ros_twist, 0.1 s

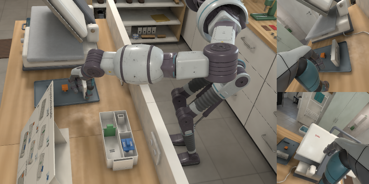R 600 30 476, 0 0 -100, 100 0 0, 119, tips 21 -14 152, 30 130 154, 6 130 155. L 727 456 110, 1 1 -100, -64 77 0, 43, tips 21 -27 153, 29 -90 154, 5 -90 154. Base. Camera 638 1474 956, -12 -77 -63, -99 8 9

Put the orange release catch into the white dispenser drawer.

right_twist: {linear: {x: 0.000, y: 0.000, z: 0.000}, angular: {x: 0.00, y: 0.00, z: 0.00}}
right_gripper: {position: 0.119}
right_thumb: {thumb_x: 0.000, thumb_y: 0.000, thumb_z: 0.000}
right_index: {index_x: 0.000, index_y: 0.000, index_z: 0.000}
right_middle: {middle_x: 0.000, middle_y: 0.000, middle_z: 0.000}
left_twist: {linear: {x: 0.134, y: -0.175, z: -0.004}, angular: {x: 0.02, y: 0.01, z: -0.70}}
left_gripper: {position: 0.043}
left_thumb: {thumb_x: 0.000, thumb_y: 0.000, thumb_z: 0.000}
left_index: {index_x: 0.000, index_y: 0.000, index_z: 0.000}
left_middle: {middle_x: 0.000, middle_y: 0.000, middle_z: 0.000}
cmd_vel: {linear: {x: 0.000, y: 0.000}, angular: {z: 0.00}}
